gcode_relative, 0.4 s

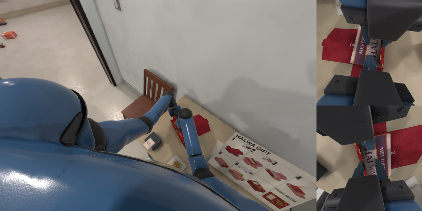R 456 4 73, 8 -7 -99, 73 -67 10, 36. L 506 37 58, -33 -61 -72, -73 65 -22, 0. Base. Camera 91 29 866, 50 23 -84, 42 -91 0

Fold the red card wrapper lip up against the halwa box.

T1 G91 G1 X1.9 Y-1.7 Z-9.6 A0.0 B0.0 C0.0 S36.0
T2 G91 G1 X0.0 Y0.0 Z0.0 A0.0 B0.0 C0.0 S0.2
